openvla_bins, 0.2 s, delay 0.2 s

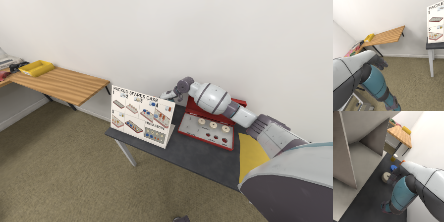R 1 -24 858, 0 68 74, -93 -28 26, 62, tips 22 17 153, 30 99 154, 6 99 154. L -634 233 290, 0 67 74, 38 69 -62, 119, tips 21 13 152, 30 -130 154, 6 -130 154. Base. Head -22 48. Camera 1485, 0 -67 -74

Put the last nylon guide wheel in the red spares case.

106 125 134 127 124 124 132 128 128 128 128 128 128 128 128 128 128 128 128 128 128 128 255 128 128 128 128 128 128 128 128 128 128 128 128 128 128
